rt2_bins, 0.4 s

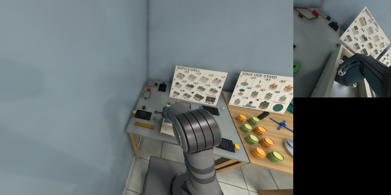R 468 102 57, 1 0 -100, 93 -36 1, 10, tips 12 26 105, 20 48 106, 5 49 105. Base. Camera 19 177 694, 69 15 -71, 21 -98 0

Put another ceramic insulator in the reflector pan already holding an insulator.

0 128 128 125 128 128 128 255 128 128 128 128 128 128 128 128 128 128 128 128
